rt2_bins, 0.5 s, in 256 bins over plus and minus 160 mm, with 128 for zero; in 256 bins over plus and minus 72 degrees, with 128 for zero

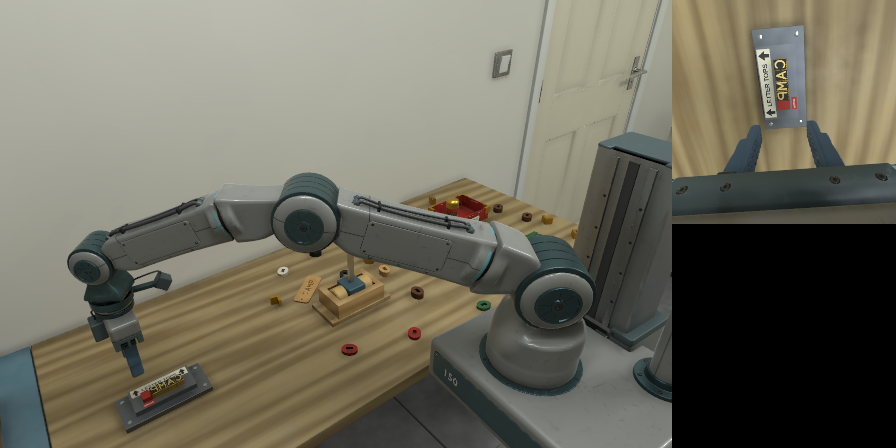R 643 -398 127, 0 0 -100, -8 100 0, 50. Base. Camera 632 358 769, -43 -75 -50, -86 51 -4

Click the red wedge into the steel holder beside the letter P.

0 128 128 132 128 128 128 139 128 128 128
